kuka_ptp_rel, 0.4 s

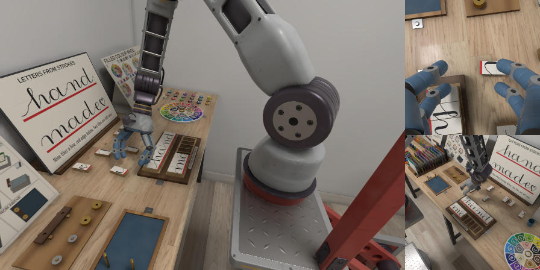R joints 25 43 120 49 39 -65, 683 -75 68, 5 50 -87, 100 -9 0, 65, tips 18 -41 146, 18 40 147, -18 40 147, -18 -40 147. Torso joints 472. Base. Camera 399 419 521, 10 -84 -54, -98 -18 9

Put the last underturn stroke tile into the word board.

PTP_REL {A1 -4.97, A2 2.75, A3 -4.35, A4 2.22, A5 -1.44, A6 4.77}
GRIP(64.9)
